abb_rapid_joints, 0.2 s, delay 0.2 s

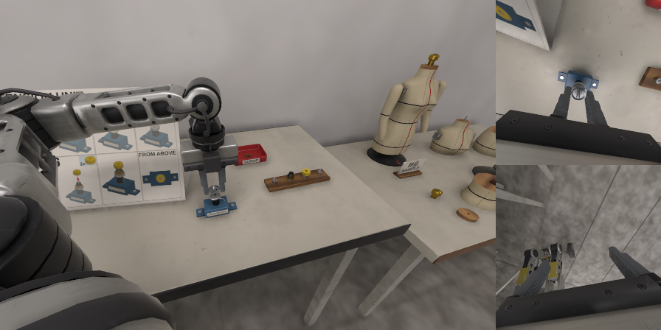R joints 7 101 8 126 107 -96 37, 303 -359 148, 0 0 -100, 0 -100 0, 110. L joints 90 81 -84 125 -87 95 97, 335 332 80, -1 1 -100, 80 -60 -1, 27. Torso joints 358. Base. Head 38 36. Camera 109 54 397, 64 50 -58, 61 -79 0
T_ROB_R: MoveAbsJ [7.3,100.7,7.7,125.7,107.5,-95.8,36.7], vmax, fine, tool0;
T_ROB_R: g_MoveTo 110.0;
T_ROB_L: MoveAbsJ [90.0,81.3,-84.2,124.6,-86.7,95.3,96.7], vmax, fine, tool0;
T_ROB_L: g_MoveTo 26.9;
Set_torso [357.6];
Set_base [0.0,0.0,0.0];
Set_head [37.9,35.8];

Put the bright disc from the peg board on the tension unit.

T_ROB_R: MoveAbsJ [7.2,100.7,7.8,125.7,107.5,-95.8,36.6], vmax, fine, tool0;
T_ROB_L: MoveAbsJ [88.8,81.4,-84.9,124.8,-87.9,93.9,96.7], vmax, fine, tool0;
T_ROB_L: g_MoveTo 19.0;
Set_base [-0.3,-0.1,0.0];
Set_head [37.8,35.8];
